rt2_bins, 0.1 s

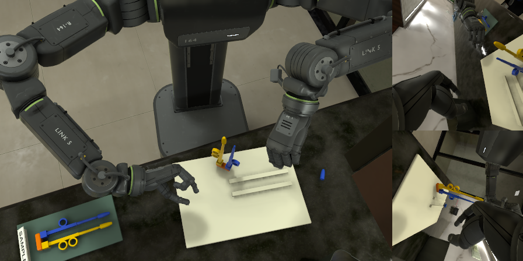R 543 -127 139, 63 62 -46, -68 73 4, 10, tips 13 23 104, 13 56 106, 5 36 62, -8 34 56, -18 33 50. L 523 73 237, 35 25 -90, -63 77 -3, 10, tips 13 -23 104, 13 -56 105, 5 -37 62, -8 -34 56, -18 -33 49. Base. Camera 720 -146 898, -40 7 -91, 16 99 0

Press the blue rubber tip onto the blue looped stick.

0 128 128 128 128 128 128 221 128 128 128 128 128 128 128 128 128 128 128 128 128 128 128 128 128 128 128 128 128 223 128 128 128 128 128 128 128 128 128 128 128 128 128 128 128 130 134 126
